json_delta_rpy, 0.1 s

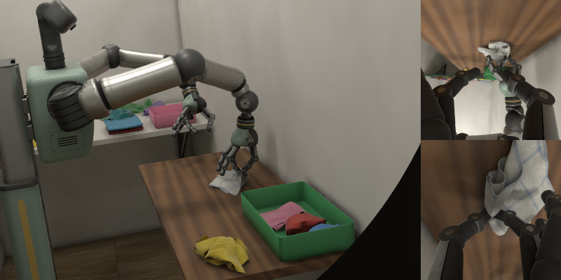R 606 -104 42, -14 2 -99, -99 6 14, 0, tips 0 -9 144, 23 78 145, 0 9 146, -23 77 145. L 538 114 147, -1 -73 -68, 100 -3 1, 30, tips 0 25 145, 23 -101 130, 0 -23 147, -23 -103 129. Base. Camera -3 -1859 686, 27 92 -27, 95 -30 -9

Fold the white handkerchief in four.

{"right": {"position": {"x": -2.0, "y": -0.2, "z": 6.4}, "rotation": {"roll": 0.1, "pitch": -0.7, "yaw": -1.9}}, "left": {"position": {"x": -0.6, "y": -1.0, "z": 1.0}, "rotation": {"roll": -1.4, "pitch": -0.2, "yaw": 0.2}}}
